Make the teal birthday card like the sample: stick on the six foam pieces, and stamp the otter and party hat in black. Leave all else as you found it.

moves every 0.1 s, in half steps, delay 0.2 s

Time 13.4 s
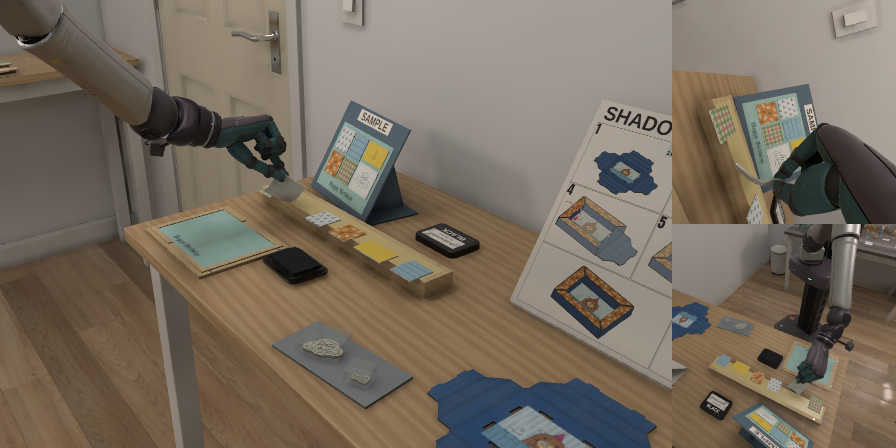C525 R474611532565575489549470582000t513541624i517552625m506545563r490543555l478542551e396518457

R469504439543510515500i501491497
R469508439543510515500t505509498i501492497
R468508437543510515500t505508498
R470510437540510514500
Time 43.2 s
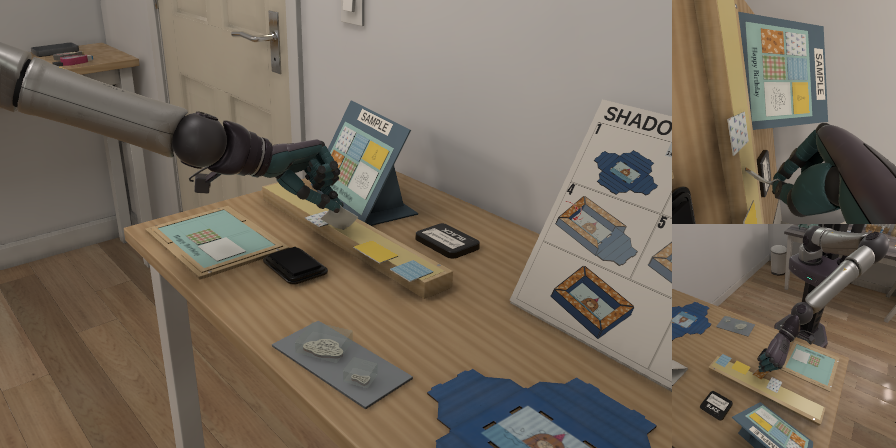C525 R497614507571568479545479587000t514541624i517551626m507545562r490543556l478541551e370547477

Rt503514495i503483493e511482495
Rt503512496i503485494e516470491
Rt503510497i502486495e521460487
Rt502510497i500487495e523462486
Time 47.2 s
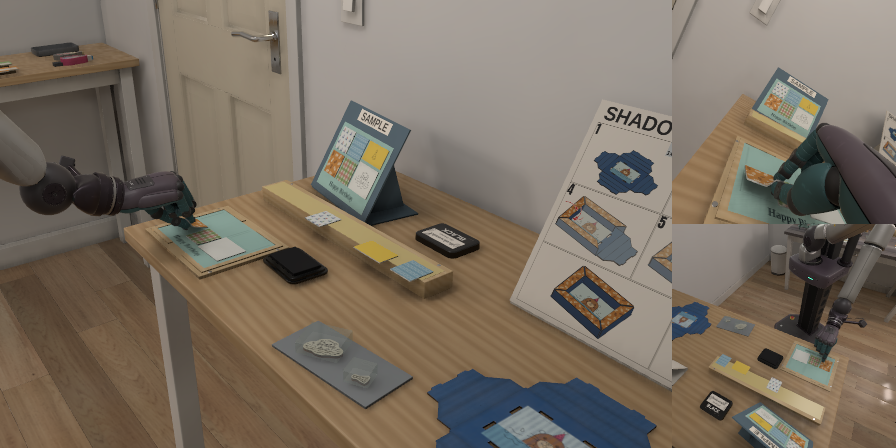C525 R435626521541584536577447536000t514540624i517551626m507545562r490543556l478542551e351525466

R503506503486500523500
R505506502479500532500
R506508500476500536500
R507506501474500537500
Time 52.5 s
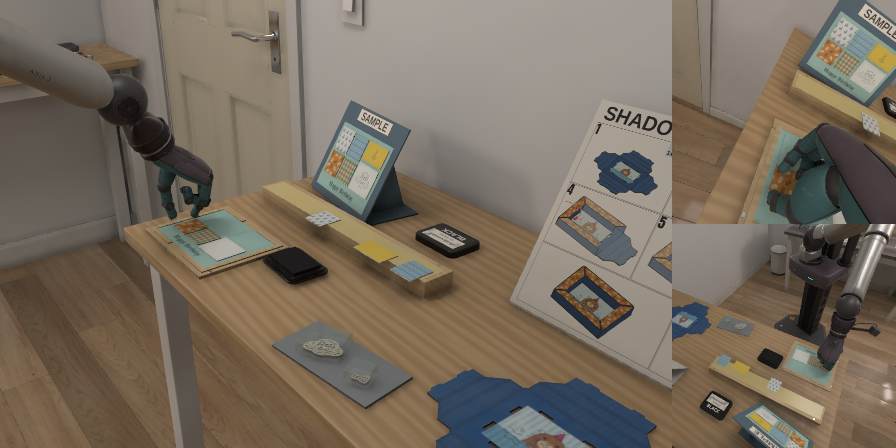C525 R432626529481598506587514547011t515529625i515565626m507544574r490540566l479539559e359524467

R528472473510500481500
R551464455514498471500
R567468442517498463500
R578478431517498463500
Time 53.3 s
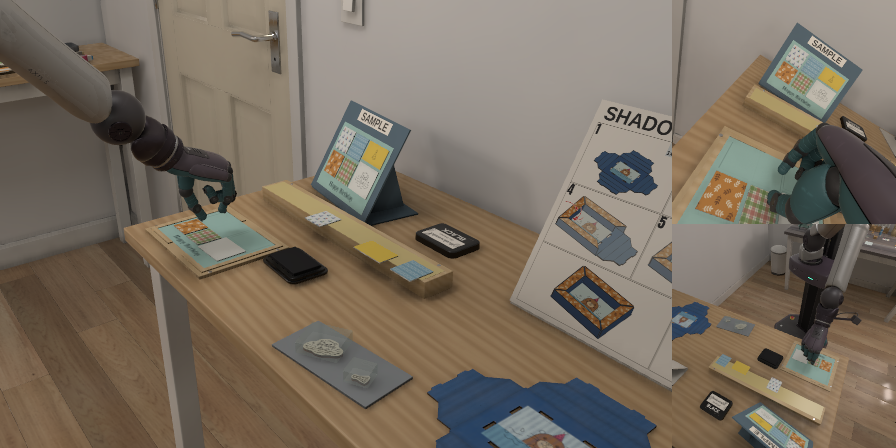C525 R446621519504599517587488548011t515529625i515564625m507544574r490540566l479539559e375509456

R595486420519496458500
R599490419521496457500
R600492416521496457500
R600494416519496458500
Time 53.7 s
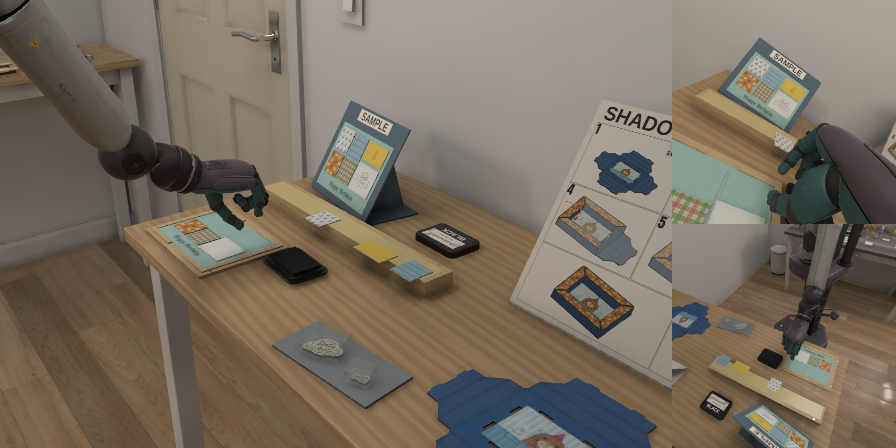C525 R463619507526593525581464547011t515529625i515564625m507544574r490540566l479539559e397506445

R602496417518496460500
R606502420517496463500
R612508424517498467500
R614512430514498471500
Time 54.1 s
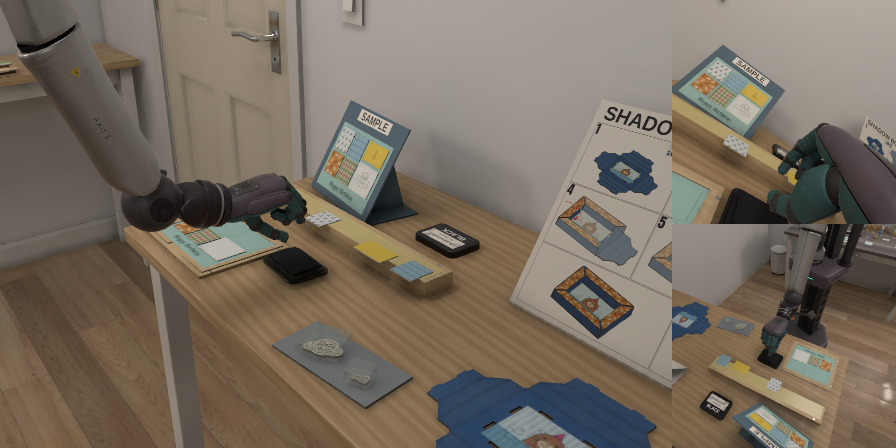C525 R482617492548579537567439543011t515529625i515564625m507544574r490540566l479539559e411511442

R611516438512498476500
R602524454508498482500
R585534480505500487500
R566536503
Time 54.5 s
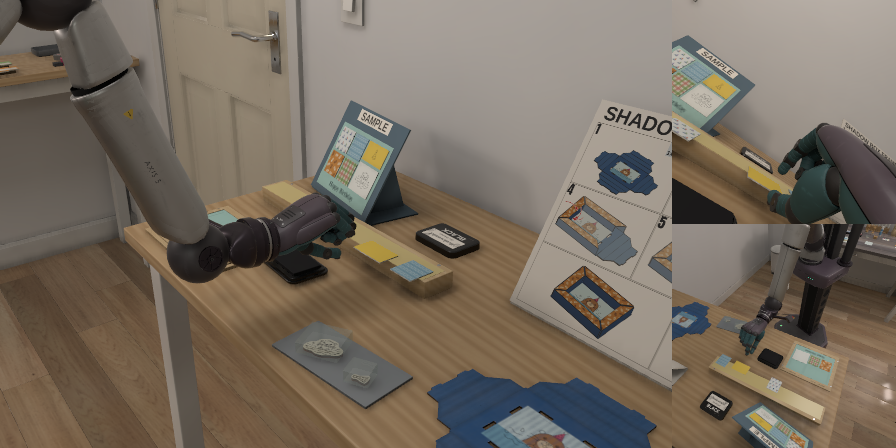C525 R501619482560568543556426539011t515529625i515564625m507544574r490540566l479539559e424522440

R550530516
R535518518
R520508511
hold
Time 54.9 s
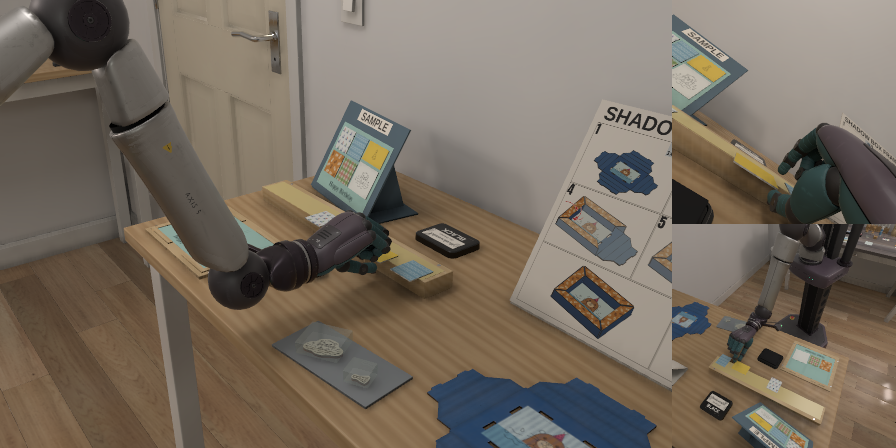C525 R512624482562565544553424537011t515529625i515564625m507544574r490540566l479539559e432532440

hold
hold
R494496496499496498500t500505500i500497500
R491496495497494497500i500496500
R491496493493492494500t500505500
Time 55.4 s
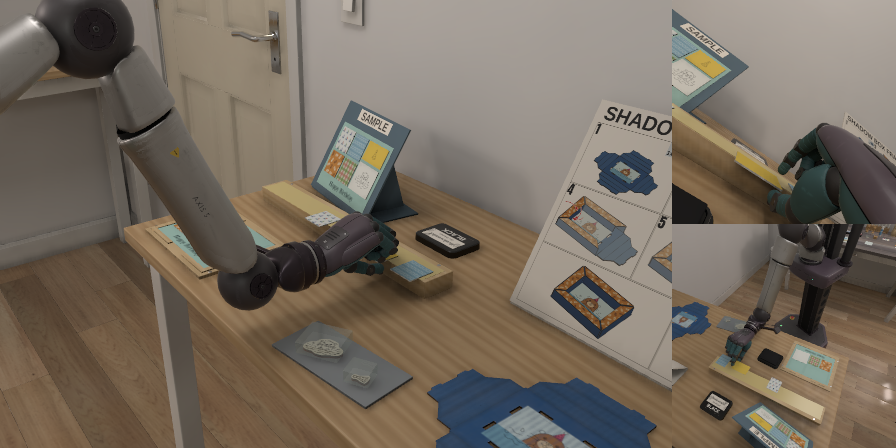C525 R515626483562564544553424537011t515529625i515564625m507544574r490540566l479539559e433534440

R493496492491490493500t500505500i500496500
R493496494488488492500t500505500i501496500
R493496494487486490500t500505500i501496500
R494496496487486490500t500505500i501496500
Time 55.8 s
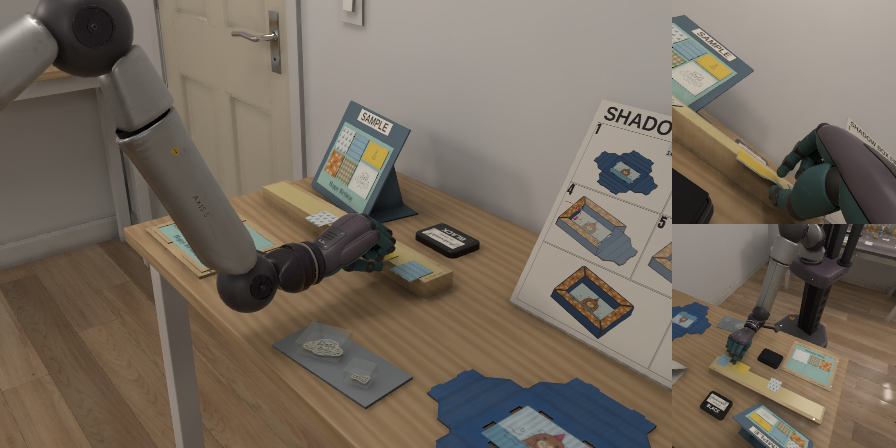C525 R513625483562564545548424543002t515535625i516560625m507544574r490540566l479539559e433534440

R496496495485486491500t500505500i500496501
R497496499475490493500t500505499i500496500
R497492503465496493500t500503499i500495499e467476524
R497490508454500493500t501510497i502490496m500499499r500500499e453468534
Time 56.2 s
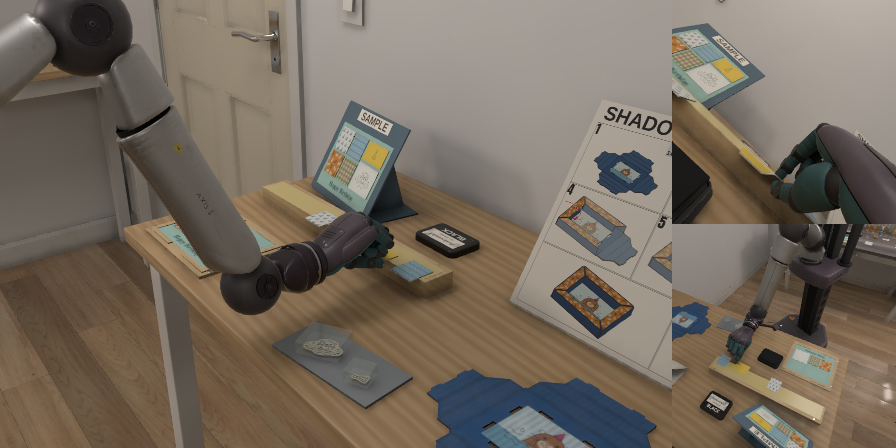C525 R513625482562564545541425551000t515540625i516556626m506544574r490540566l479539559e432534440

R496490510450504494500t502519492i504482492m500500497r500500497l500500497
R494490511450504494500t503527488i505477488
R493492514450506494500t502525488m500500497r500500497l501500497
R492496516450508494500t501523490i500476488m500500497r500500497l501501498
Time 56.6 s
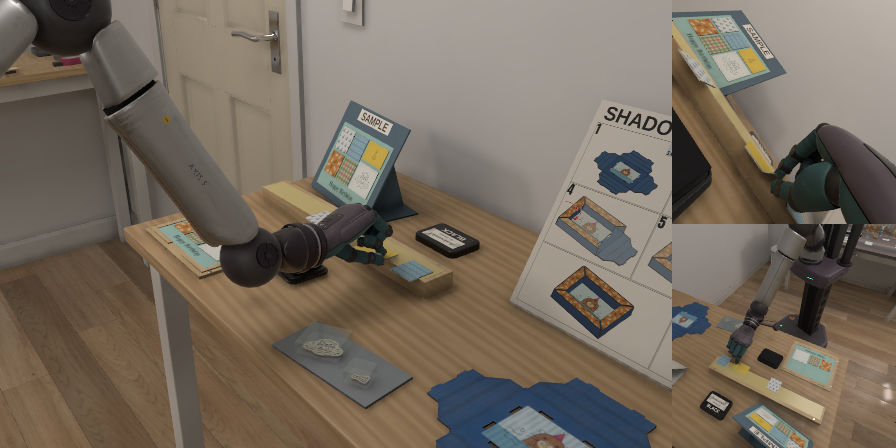C525 R513624483564570530538436567000t516541625i519555626m506544573r490540565l479539559e426529444

R492494516449510493500i504476489m500500497r500500497l501501498
R490496519449512493500t504522490m500500497r500500497l500500498
R490496519451512492500i505477489m500500497r500500497l500500498
R489494520457512494500
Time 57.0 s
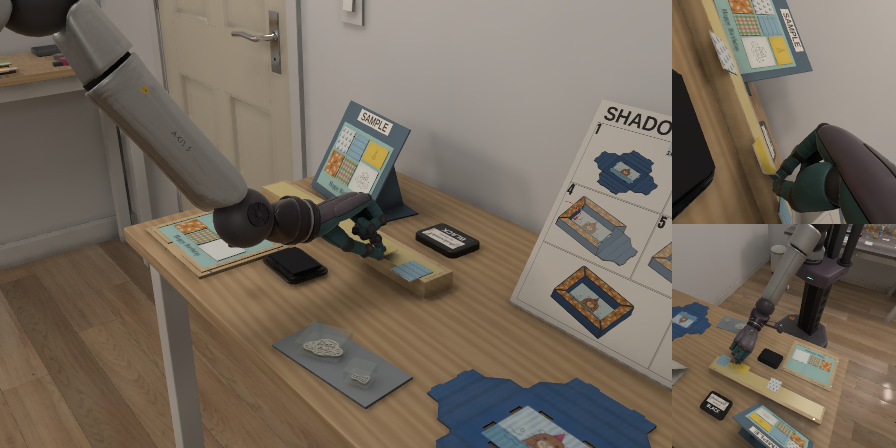C525 R512623484568573504539458582000t514543624i516554625m507544569r490540561l479540555e417525451

R490490519466510497500t505523490m500500497r500501497l500501498
R489484515478508498500
R492478512m500500497l500501498
R492472507m500501498r499501499
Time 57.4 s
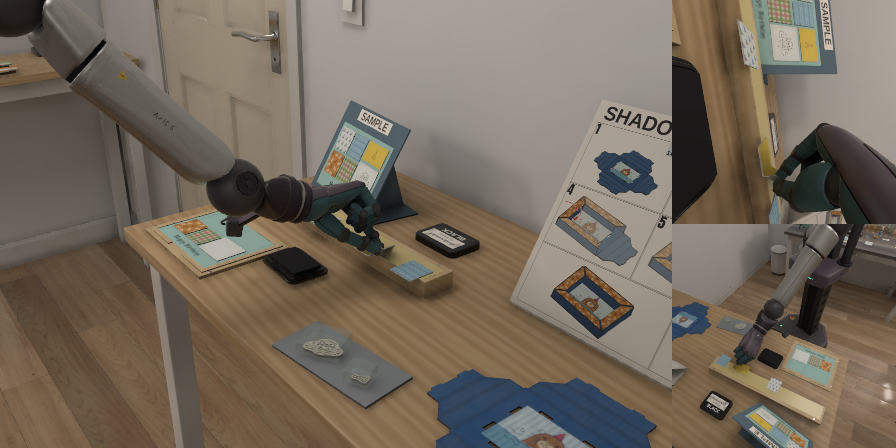C525 R511622486570569483544477587000t514543624i516554625m507544566r491540558l479541552e405527460

R492468507
R491466510503500503500
R490466508506500504500m500500499r500502499
R491462506506500504500
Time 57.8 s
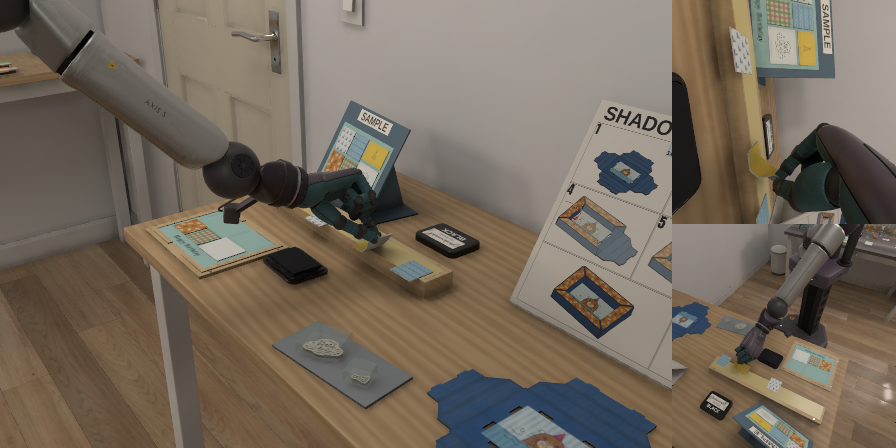C525 R510618488570568480545479587000t515543624i516554625m507545563r490541556l478541551e400526461

R492464501t506519492i504481491
R494474500t506512496i502488495
R495486498t506509497i502490497
hold
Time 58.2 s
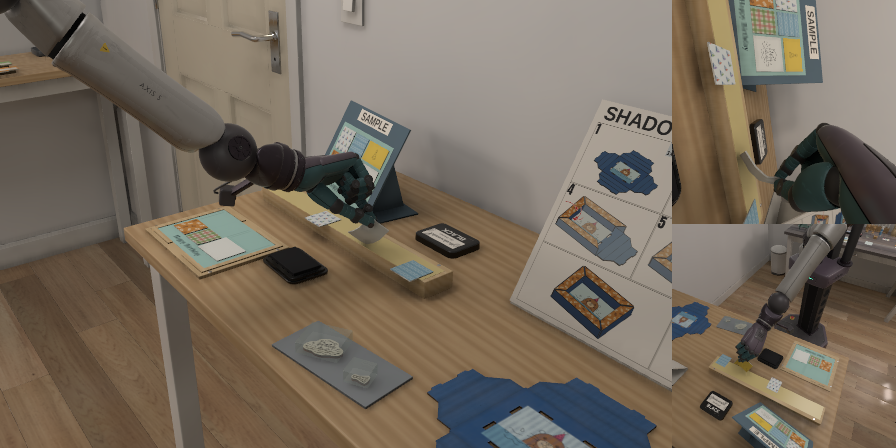C525 R509612489569570482545478586000t513544624i516554625m507545563r490543556l478541551e399521459

Ri502490496
hold
hold
R489496500508502503500t505508497i501492497
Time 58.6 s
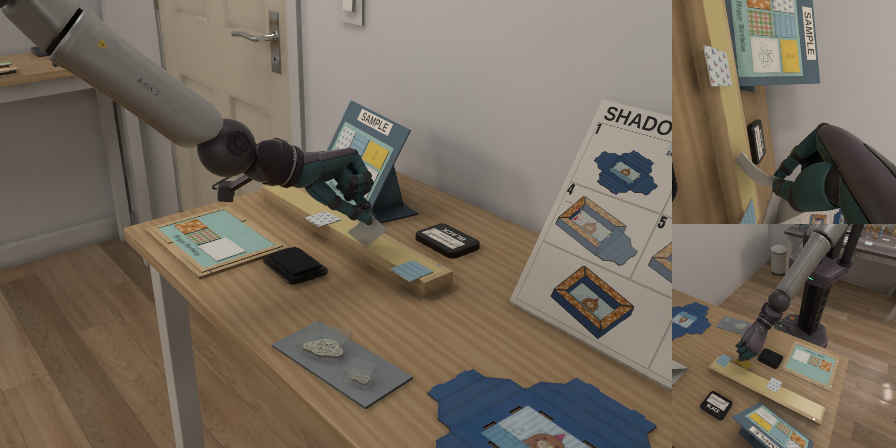C525 R509611489569570482545478586000t514543624i517554626m507545562r490543556l478541551e399520458

R479494502517504506500t505507498i500493498
R467492503528506510500t504505498i500494498m500500501r500500501l500500501
R458492504535508512500i500494498m500500502
R451492507539508512500t503504498i501495498m500499503r500499502l500499502
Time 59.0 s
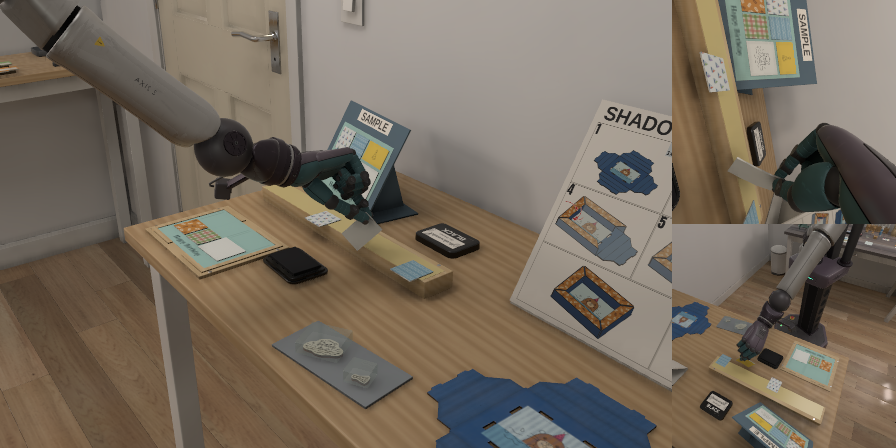C525 R507611490567573485547474584000t515543624i516555626m507545562r490543556l478541551e399519457

R444496512540510514500t502505499r500499502
R438500519540510514500t502505499i501496499m500499502r500499502l501499502
R433504521541510516500t502504499m500500502
R430508524542508513500i500496499r500500502
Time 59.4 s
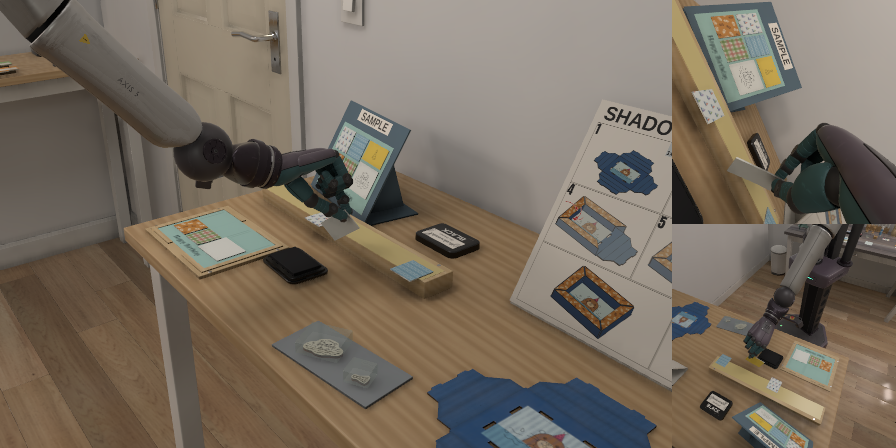C525 R499611492561579498553461575000t516542624i516555625m507544565r490542558l478541553e399514453

R428510525542508513500l500500501e487494499
R428510525542510513500m500500501
R426510526541510516500
R428514525540510514500
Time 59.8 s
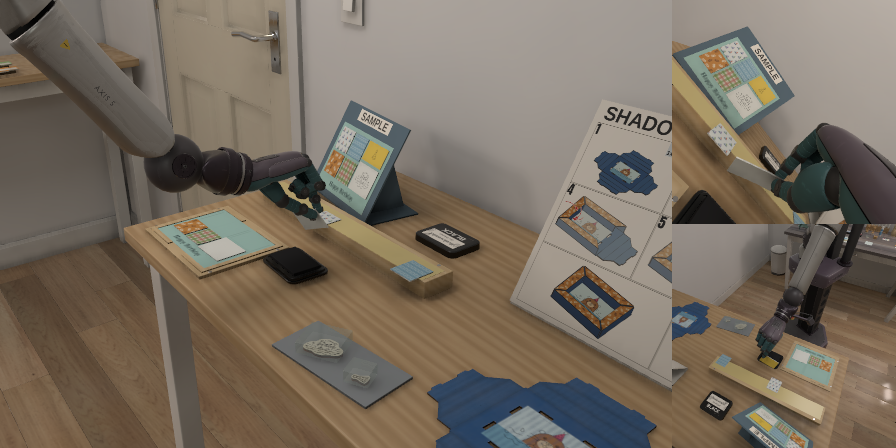C525 R487612497555582514560449561000t516542624i516555626m507544567r490542560l479540554e397511451

R428522525538508515500
R432532523535508512500
R436540522531506511500
R442542517525506509500
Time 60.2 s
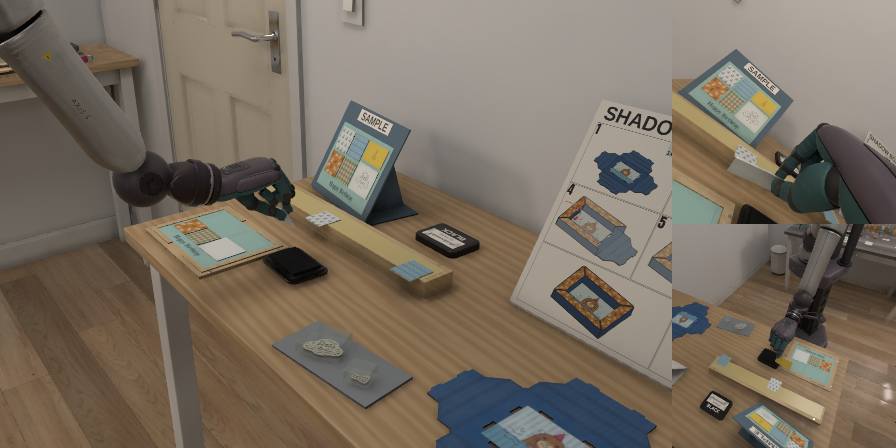C525 R475615502550582530568442546000t516542624i516555626m507544568r490542560l478540555e395511452

R451540513520504507500
R465538505514502503500
R475534497508502499500
R484528493501500502500
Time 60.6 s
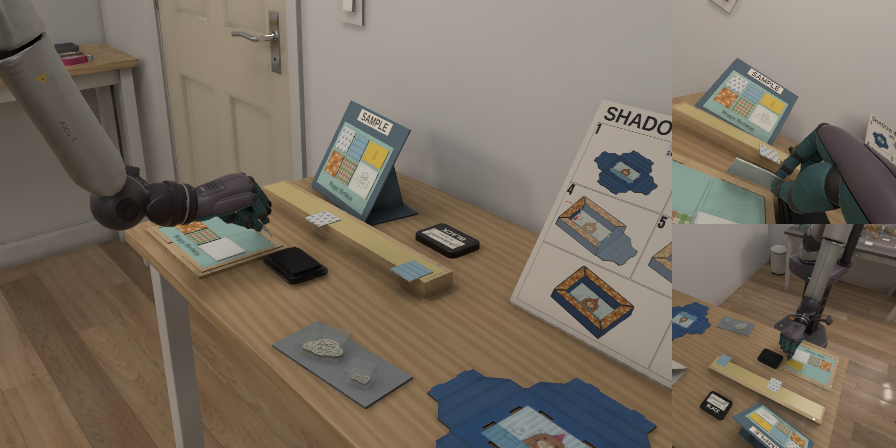C525 R466622505547579540572440535000t516542624i516555626m507544568r490542560l478540555e395516456

R489518494494500507500
R493512494492500512500
R496506495491500515500
hold
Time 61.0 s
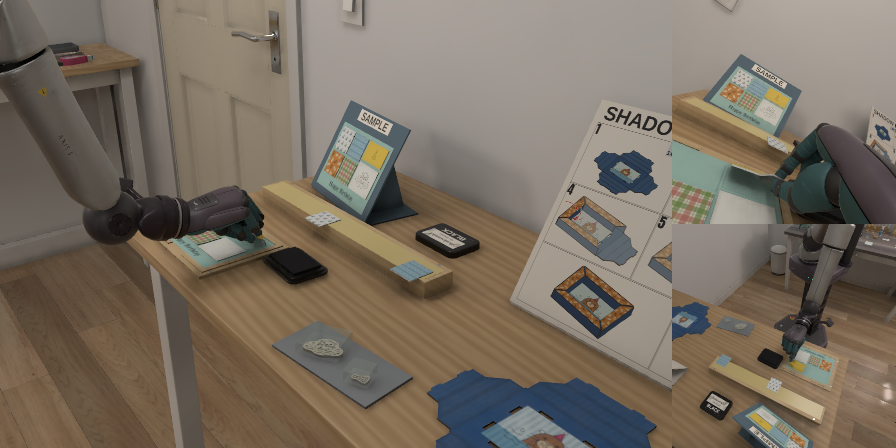C525 R464626505545580540573441534000t516542624i516555626m507544568r490542560l478540555e396519459

R498500496496500506500
hold
hold
R499498498
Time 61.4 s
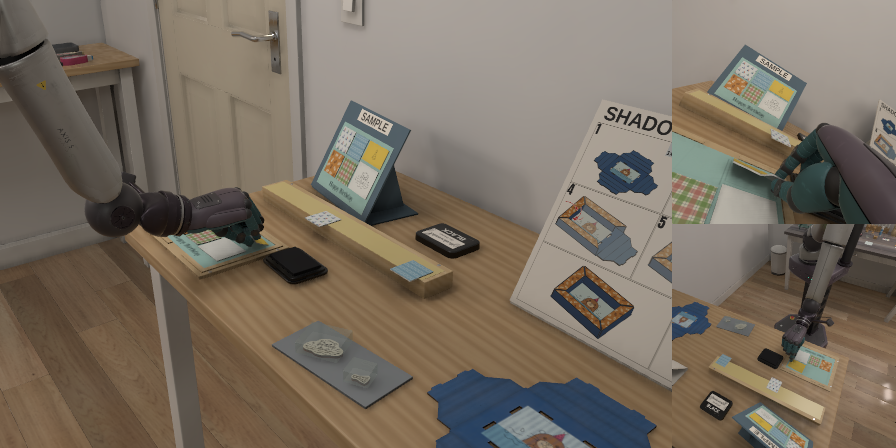C525 R463627505541583537576446536000t516542624i516555626m507544568r490542560l478540555e396517457

hold
R499498498500496500500t501504499
R500498496500488500500
R502500495496486506500
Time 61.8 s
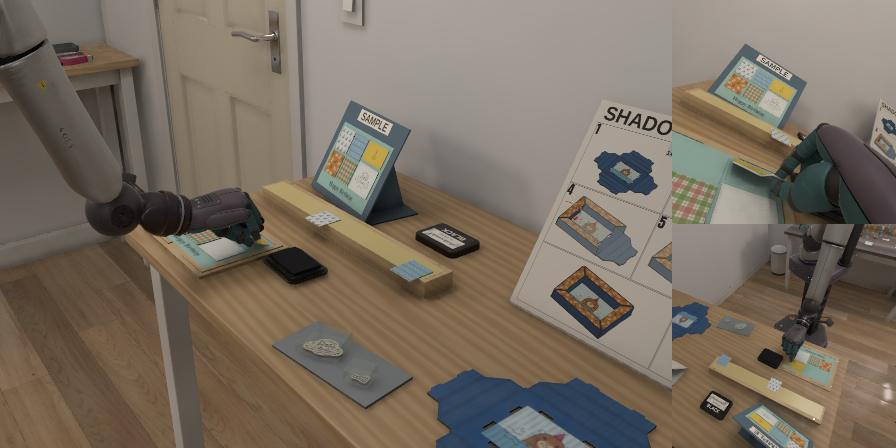C525 R463627505541584537576447536000t516542624i516555626m507544568r490542560l478540555e396517457

R503502497490488517500
R502502499481494527500
R503502501477498533500
R503502501474500537500
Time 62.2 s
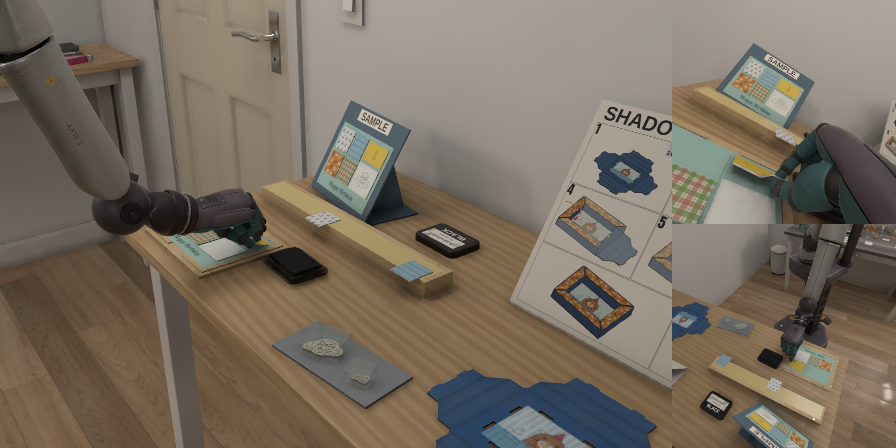C525 R463628504534587536576452543000t516542624i516555626m507544568r490542560l478540555e399516455

R505500502474500537500t501505498i501495498
R505500502475500538500
R505502502475500538500t500503499
R505502502472500537500
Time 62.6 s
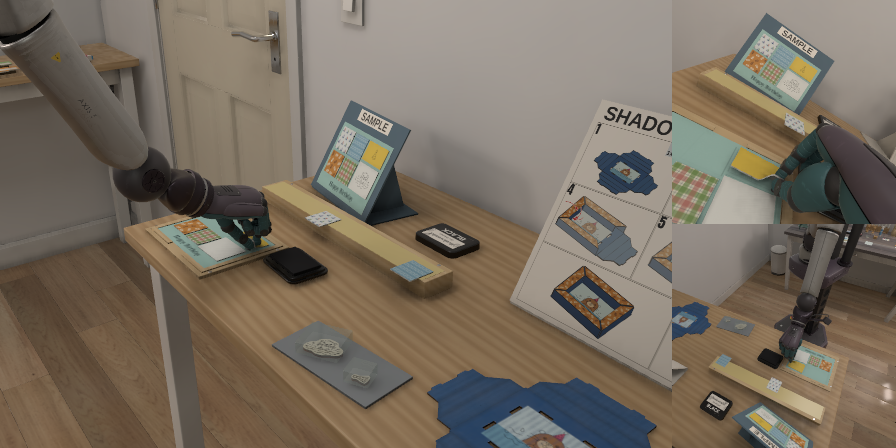C525 R464629504516596523584475549000t516542624i516555626m507544568r490542560l478540555e399511450

R505504502472500537500
R503504501478500531500
R499506498485500521500t501506498
Rt501508498m500500499r500500499
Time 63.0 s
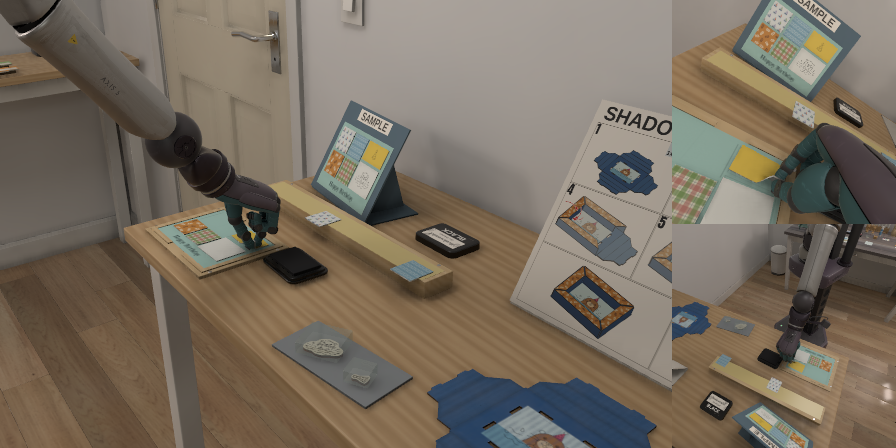C525 R464629505495600509586500550000t515541624i516554625m507544568r490542560l478540555e400510448

Rt501509497i501495498l500500499
Ri501494498m500500498r500500498l500501498
Rt501509497i501492498m500500497r500501497
Rt501507498i501494499m500500498r500500498
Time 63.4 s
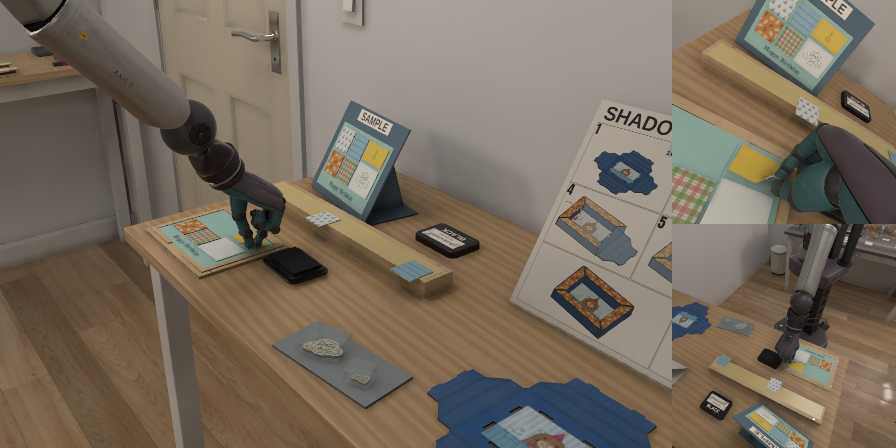C525 R465629505489599504586507550000t515542625i516555625m507544567r490542560l478540554e401511449

Rt500502499i500498499m500500501r500500501l500499501
R494510496t500499500i500502500l500499501
R494512496t500497500i500504500
Rt500495500i499506500
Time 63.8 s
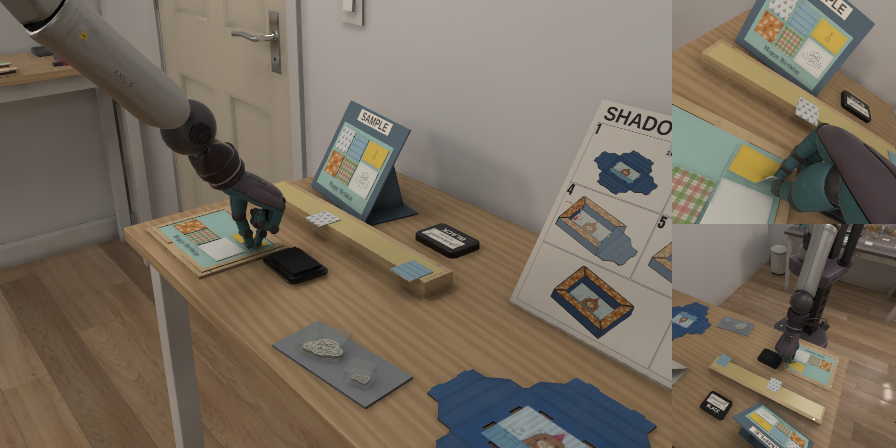C525 R465629505489599504586507550000t515541624i517555625m507544566r490542558l478541553e401511449

Rt500487500i499513500m500499503r500500502l501499502
Rt500486499i498515500m500499505l501499504
R496506495t500487499i498516501m500500505
R493502494498500501500t499488500i497518503m499500504r500500502l500500504
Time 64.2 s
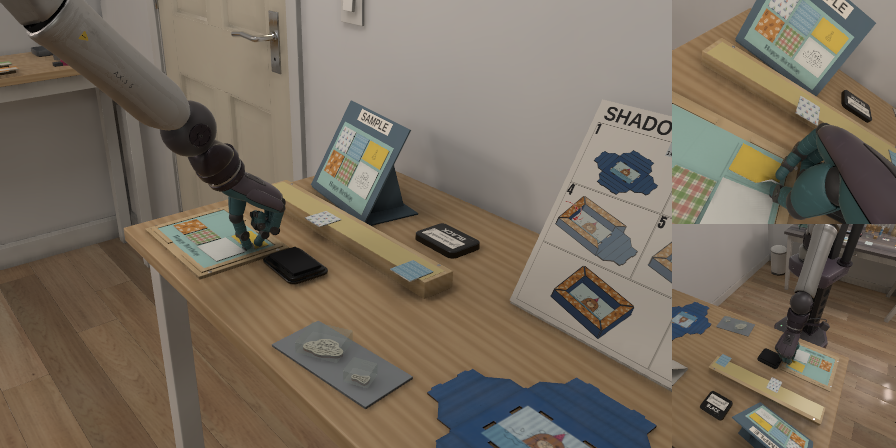C525 R464629505489599504586508550000t515535624i517556623m507543568r490542560l478540555e401511449

R486498493488498496500t499491501i497512504m499500503r500498505
R479498491475498493500t500508500i499503502m500500501r500498504
R474500489463498489500t501520496i501491498m500500498r500499500l501500498
R471502486461500490500t503527493i503480494m500500497r500500497
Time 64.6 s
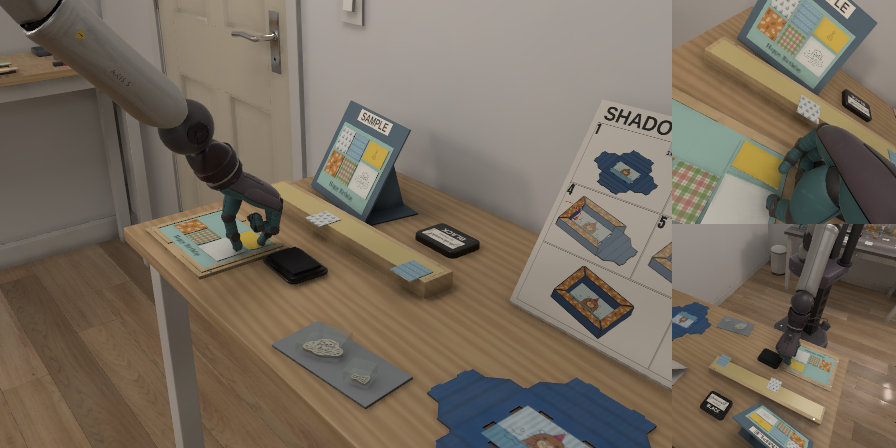C525 R463629504489599501586508551015t515524624i515565624m506543574r490541564l478539559e400511449

R473504487469500493500t501514496i502483496m500500497
R483500496t501504499i501493498m500500497r500500497l500500498
R486498512t499485504i498509503m500500502r500500502l500500502
R480498525t499485504m500499503r499501503l500500502
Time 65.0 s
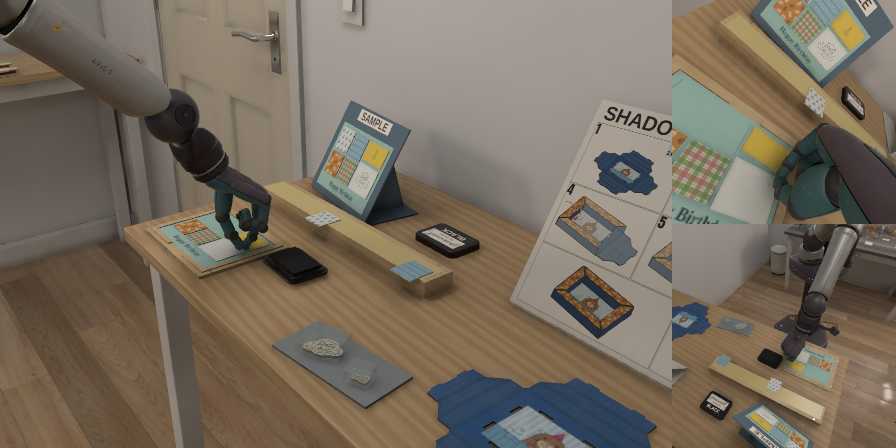C525 R460629502494598483586514549000t516544620i517555622m506543570r491540562l479539557e385515459

R474496537499500498500m500500504l500500503
R469498541i499506502r500500502
R468500543i499506502
R472500542i499506502
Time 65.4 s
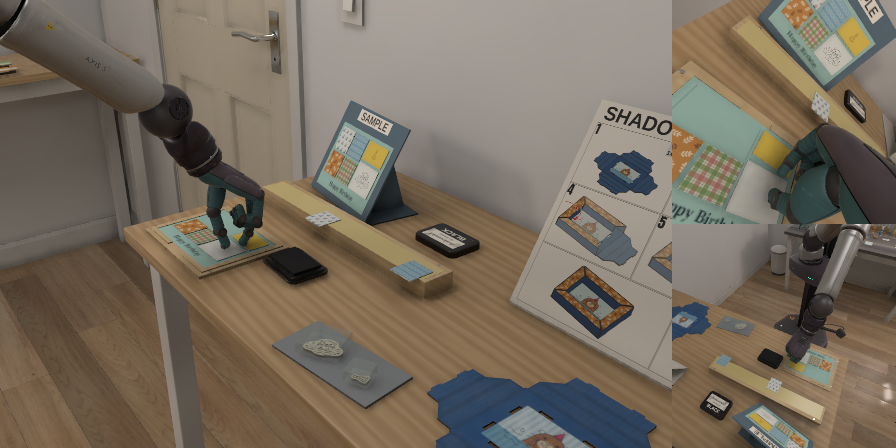C525 R457629506495598481586514549007t515530624i516561624m506543573r490541565l479539559e381517461

R487500536i499507502
R506500526i499508502
R521502504
R529502482i499509501
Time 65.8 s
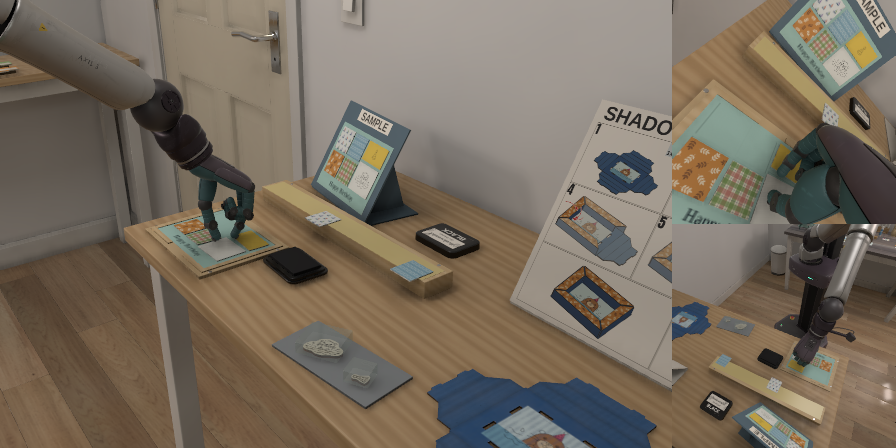C525 R453628513495598480586514548008t515529624i516560625m506543574r490540566l479539559e377519464

R530504462i499509501
R532504452
R532502450i498510502
R533504454
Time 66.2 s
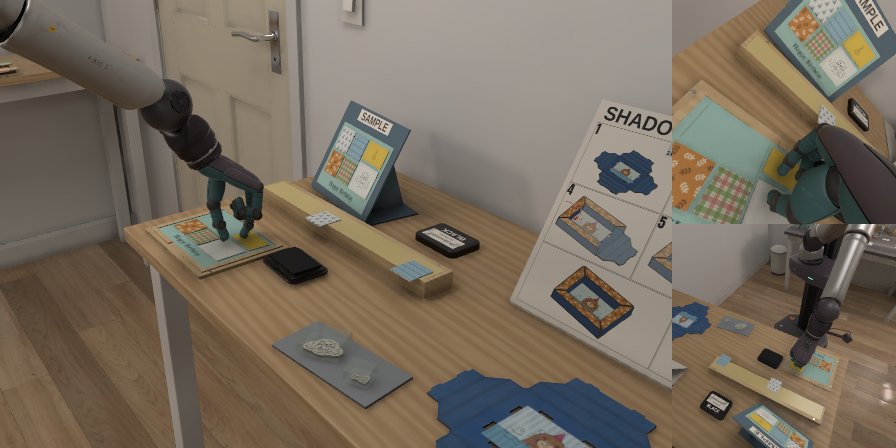C525 R457628511495598481586514549009t515529624i516562625m506543574r490540566l479539559e380520464

R531504470
R529506491
R512506513
R492506529i499506501
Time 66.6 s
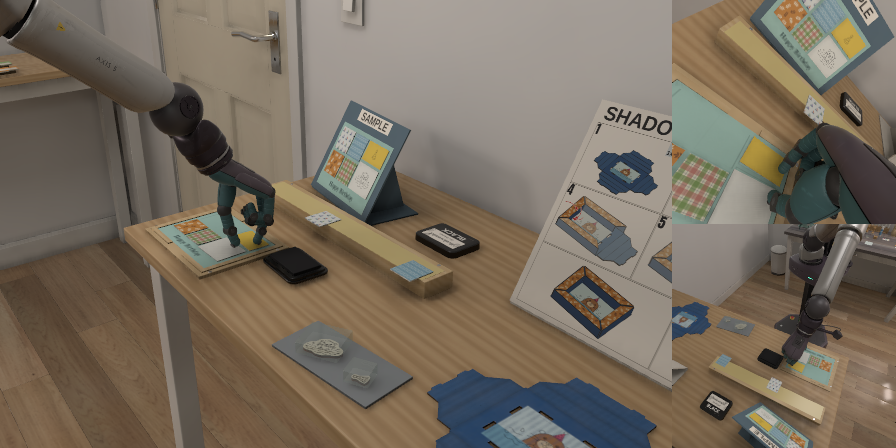C525 R462628505496598481586513549011t515529624i515566626m506543574r490540566l479539559e384517461

R477504540
R468504543
R465506542
R466504540i499504500
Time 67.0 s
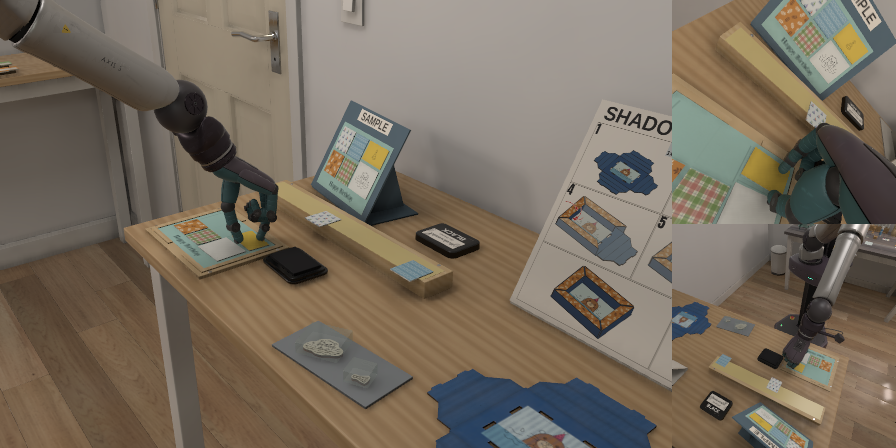C525 R462628510496598481586513549012t515529624i515567626m506543574r490540566l479539559e384520463

R475496528i500502500
R485486515i499500500
R493486503i500499500
Ri500496500
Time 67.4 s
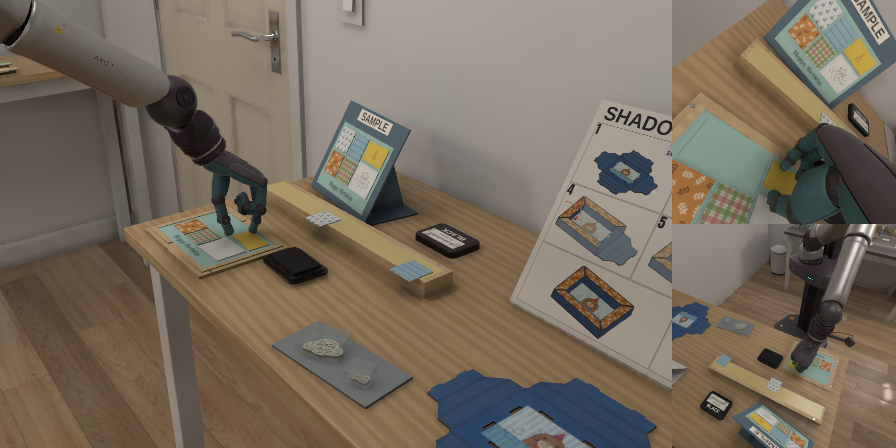C525 R457628516496598481586513549013t515529624i514570626m506543574r490540566l479539559e380522465

Ri501495499
hold
hold
R508484488508498493500
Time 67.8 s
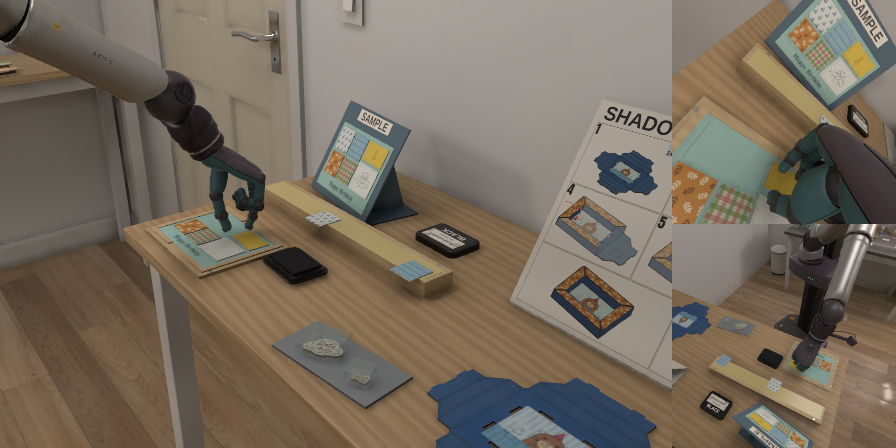C525 R457626516495598481586514549011t515529624i515566626m506543574r490540566l479539559e380521464

R520470475513498484500
R538462456521496476500
R551464440525494470500
R564474429528494467500
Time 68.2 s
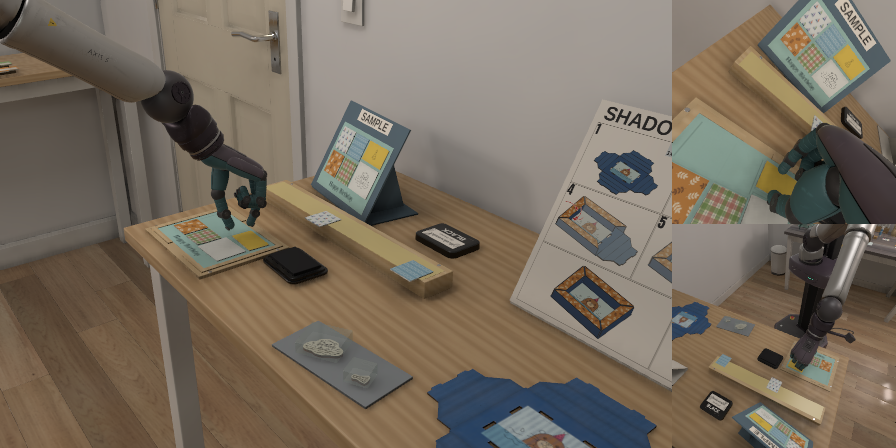C525 R459624515500599485586507550011t515529624i515565625m506543574r490540566l479539559e379519463

R571482419529494465500
R574488416529494465500
R575490413531492464500
R577492413531492464500
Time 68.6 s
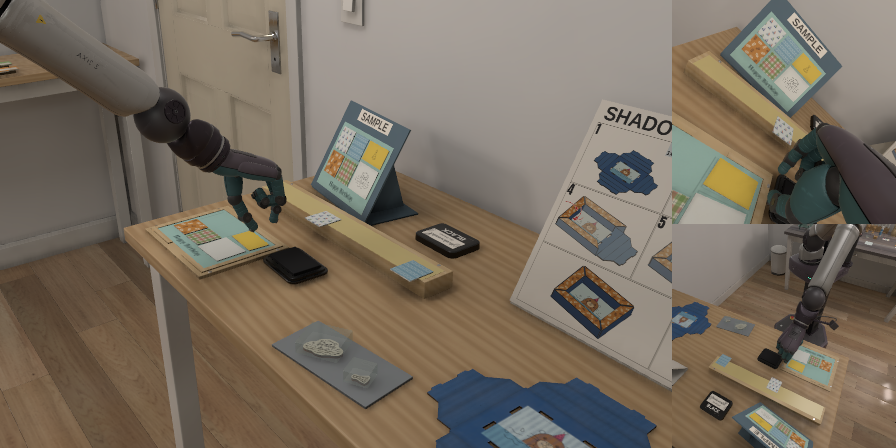C525 R470620504518598500584484552011t515529624i515565625m506543574r490540566l479539559e381513458

R577492413531492464500
R576492415529494466500
R576492415529494466500e585536491
R579494414529494466500
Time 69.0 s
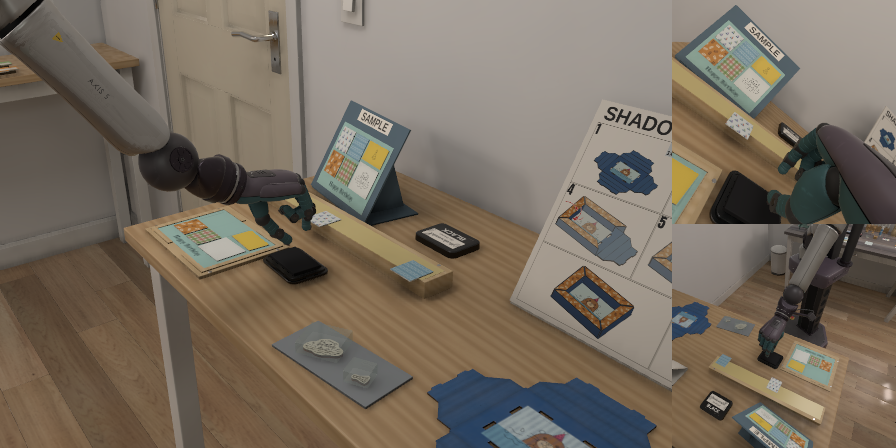C525 R484618491537591517576459551011t515529624i515565625m506543574r490540566l479539559e393511453

R584498414529492465500
R593504415528494467500
R600508418525494470500
R602516426522494476500
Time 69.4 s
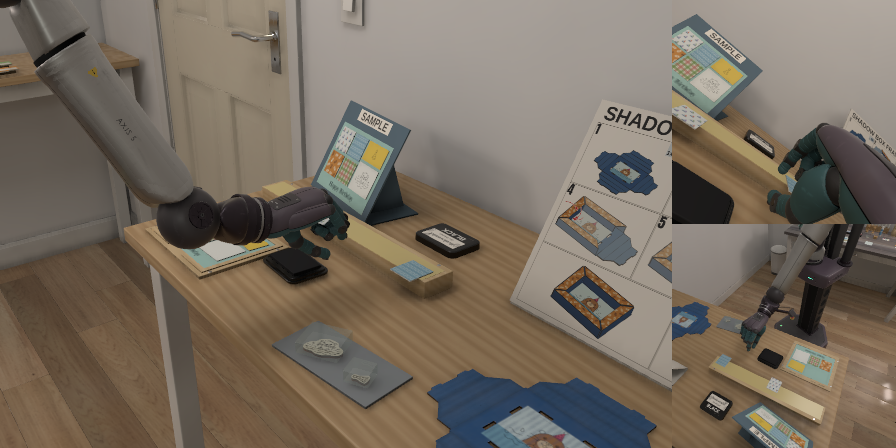C525 R498617478552579533565438545011t515529624i515565625m506543574r490540566l479539559e407518451

R599522440518496480500e590588476
R584532468512498487500
R569538495
R551532514503500497500
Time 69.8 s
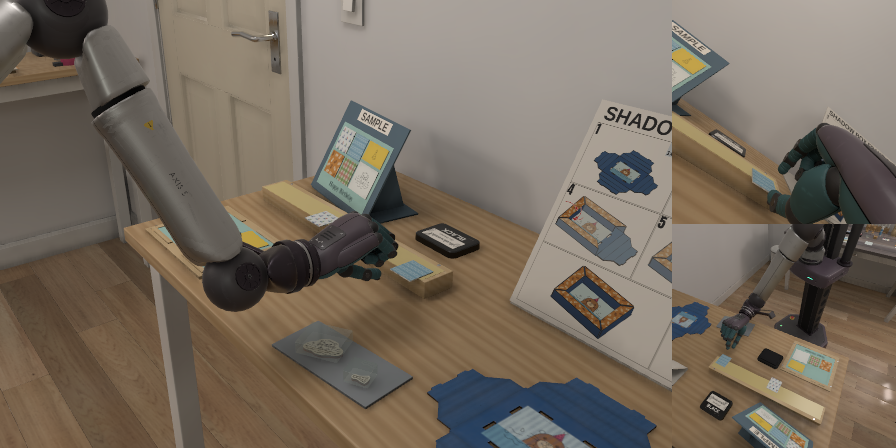C525 R515620467561567543554426539011t515529624i515565625m506543574r490540566l479539559e424531448

R538522519
R523510514
hold
hold
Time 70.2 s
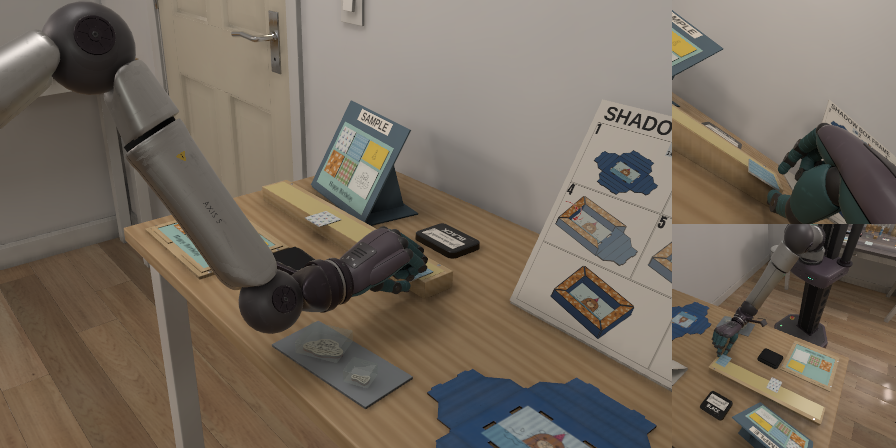C525 R524625469562565544553424537011t515529624i515565625m506543574r490540566l479539559e431541447

hold
hold
R497498497498496496500t500504500i500496500
R494498496496494495500
R493498494493492494500t500504500i500495500
